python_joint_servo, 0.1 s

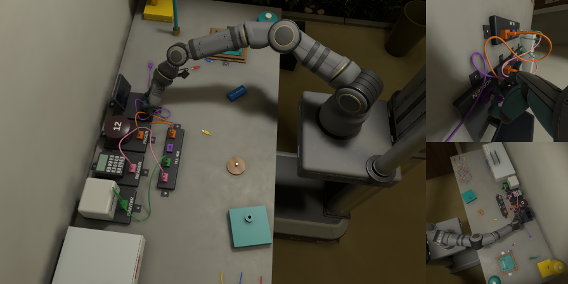R joints 33 73 53 57 -12 37 -122, 698 12 36, 65 -8 -75, -3 99 -13, 1, tips 14 29 90, 16 48 92, 6 38 52. Torso joints 543. Base. Camera 437 622 1047, 2 -44 -90, -99 -12 4
arm.servo_j([0.574, 1.276, 0.931, 1.001, -0.201, 0.648, -2.135])
arm.gripper.move(0.001)
arm.move_thumb(0.014, 0.029, 0.090)
arm.move_index(0.016, 0.048, 0.092)
arm.move_middle(0.006, 0.038, 0.052)
torso.move(0.543)
base.move(0.000, 0.000, 0.000)

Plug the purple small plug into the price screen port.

arm.servo_j([0.659, 1.292, 0.997, 1.122, -0.198, 0.524, -2.233])
arm.gripper.move(0.000)
arm.move_thumb(0.017, 0.041, 0.084)
arm.move_index(0.018, 0.036, 0.085)
arm.move_middle(0.006, 0.038, 0.053)
